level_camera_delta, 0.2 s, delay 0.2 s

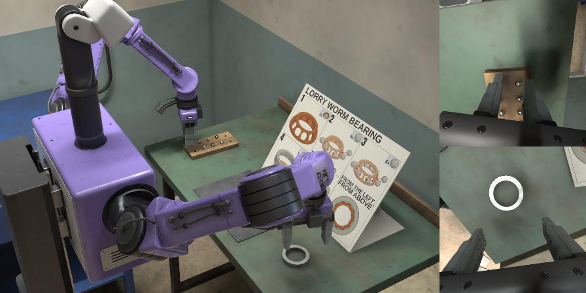R 199 948 1006, 0 100 0, 98 0 20, 87. L -108 999 1532, 1 100 0, -20 1 98, 32. Base. Camera 1911, 0 56 83, 100 1 0

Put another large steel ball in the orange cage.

R500500500 L492508510501500501500 B500500500
